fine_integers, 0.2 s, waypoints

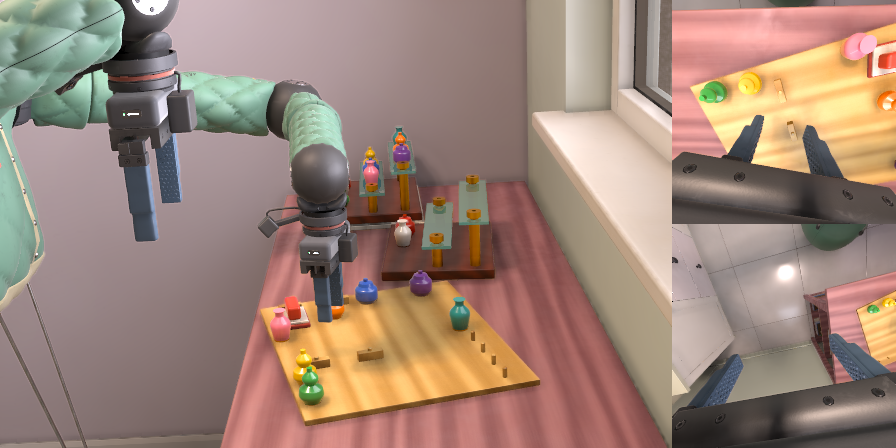R 524 -526 1180, 0 0 -100, 0 100 0, 110. L 649 -57 869, 0 0 -100, 24 97 0, 51. Base. Camera 755 -1461 1463, -6 95 -31, 100 4 -7
52372,-52577,117982,4,-31392,-13,11000,64920,-5658,86894,3809,31161,63,5070,0,0,0

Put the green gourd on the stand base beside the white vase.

52395,-52585,117934,5,-31393,-23,11000,63698,-10927,86904,3562,31234,37,5070,-1,3,-1
